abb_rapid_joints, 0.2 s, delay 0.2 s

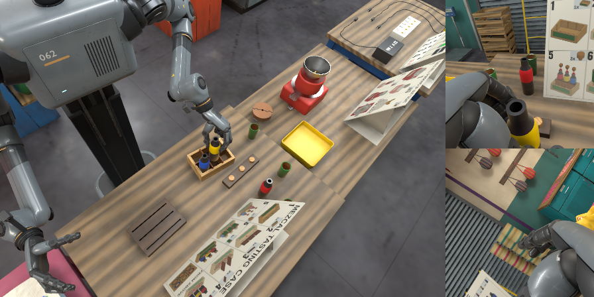R joints -30 12 1 101 -32 33 138, 459 -284 218, 60 79 14, 80 -60 0, 96, tips 17 -13 122, 29 106 123, 6 107 125, -18 107 121. L joints -37 49 -23 139 -17 -54 102, 382 250 156, 30 -35 -89, -77 -64 -1, 30, tips 17 -22 123, 26 -70 125, 6 -69 125, -14 -42 56. Torso joints 817. Camera 748 -98 979, -35 38 -86, 63 78 8
T_ROB_R: MoveAbsJ [-29.9,12.4,1.1,101.0,-31.7,33.2,138.1], vmax, fine, tool0;
T_ROB_R: g_MoveTo 96.0;
T_ROB_R: Set_thumb [16.9,-12.7,121.9];
T_ROB_R: Set_index [29.1,106.0,123.5];
T_ROB_R: Set_middle [5.6,107.0,124.6];
T_ROB_R: Set_ring [-18.0,106.8,121.1];
T_ROB_L: MoveAbsJ [-36.7,48.9,-23.3,138.8,-16.6,-53.8,101.9], vmax, fine, tool0;
T_ROB_L: g_MoveTo 30.3;
T_ROB_L: Set_thumb [16.7,-22.4,123.2];
T_ROB_L: Set_index [25.6,-69.6,124.7];
T_ROB_L: Set_middle [5.6,-68.8,124.7];
T_ROB_L: Set_ring [-13.5,-42.4,56.1];
Set_torso [817.2];

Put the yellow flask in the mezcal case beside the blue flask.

T_ROB_R: Set_thumb [16.8,-12.7,121.9];
T_ROB_R: Set_index [29.1,105.9,123.5];
T_ROB_L: MoveAbsJ [-35.0,48.3,-24.5,136.9,-16.6,-54.7,101.3], vmax, fine, tool0;
T_ROB_L: g_MoveTo 15.6;
T_ROB_L: Set_thumb [19.4,-47.8,115.7];
T_ROB_L: Set_index [24.6,-55.9,120.9];
T_ROB_L: Set_middle [5.6,-54.8,119.6];
T_ROB_L: Set_ring [-13.3,-42.0,56.8];
